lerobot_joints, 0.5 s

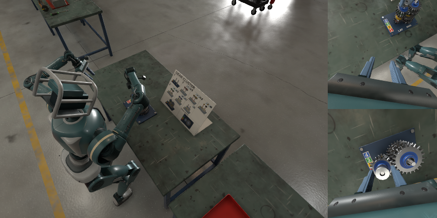R joints 103 -11 -108 57 -68 81 81, 490 108 157, 1 -1 -100, -29 -96 0, 47. L joints 108 104 -90 116 -67 85 -36, 340 410 240, 30 -39 -87, -78 -62 1, 43. Torso joints 330. Base. Camera -49 -707 1213, 44 42 -80, 68 -73 -1
{"right_j1.pos": 103.2, "right_j2.pos": -11.1, "right_j3.pos": -107.9, "right_j4.pos": 57.3, "right_j5.pos": -68.4, "right_j6.pos": 80.6, "right_j7.pos": 81.2, "right_grip.pos": 43, "left_j1.pos": 108.4, "left_j2.pos": 104.4, "left_j3.pos": -90.0, "left_j4.pos": 116.4, "left_j5.pos": -67.3, "left_j6.pos": 84.7, "left_j7.pos": -36.5, "left_grip.pos": 39, "t1.pos": 329.6, "forward.pos": 0.0, "left.pos": 0.0, "turn_left.pos": 0.0}

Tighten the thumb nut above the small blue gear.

{"right_j1.pos": 100.2, "right_j2.pos": -10.6, "right_j3.pos": -102.9, "right_j4.pos": 56.9, "right_j5.pos": -74.0, "right_j6.pos": 83.7, "right_j7.pos": 16.3, "right_grip.pos": 43, "left_j1.pos": 108.4, "left_j2.pos": 104.4, "left_j3.pos": -90.0, "left_j4.pos": 116.3, "left_j5.pos": -67.4, "left_j6.pos": 84.7, "left_j7.pos": -36.5, "left_grip.pos": 39, "t1.pos": 329.6, "forward.pos": 0.0, "left.pos": 0.2, "turn_left.pos": 0.0}
